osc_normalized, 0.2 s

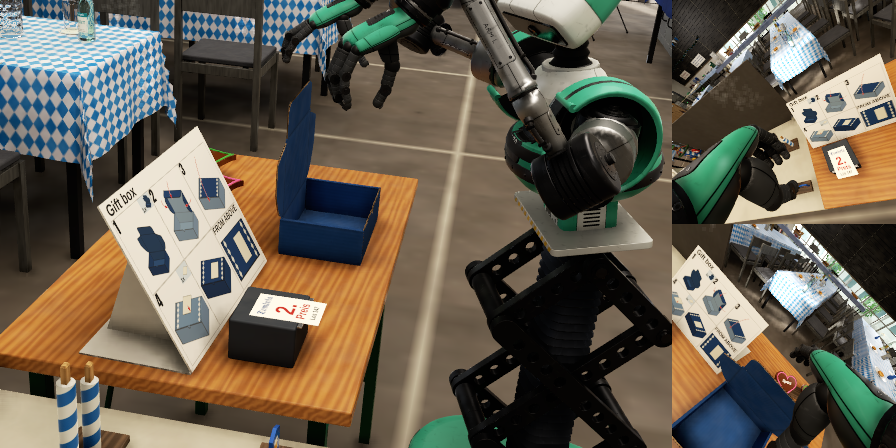R 488 -148 379, 0 0 -100, 100 0 0, 96, tips 15 -30 113, 21 122 113, 4 123 114, -13 124 110, -29 120 89. L 471 350 456, 0 1 -100, -100 0 0, 31, tips 15 -24 124, 21 -71 126, 4 -70 125, -12 -71 122, -27 -73 109. Base. Camera 627 1593 811, -10 -91 -40, -99 7 8

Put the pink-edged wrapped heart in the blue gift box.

[0.000, 0.000, 0.000, 0.000, 0.000, 0.000, -1.00, 0.000, 0.000, 0.000, 0.000, 0.000, 0.000, 0.000, 0.000, 0.000, 0.000, 0.000, 0.000, 0.000, 0.000, 0.000, 0.000, 0.000, 0.000, 0.000, 0.000, 0.000, 0.34, 0.000, 0.000, 0.000, 0.000, 0.000, 0.000, 0.000, 0.000, 0.000, 0.000, 0.000, 0.000, 0.000, 0.000, 0.000, 0.039, -0.309, 0.060]
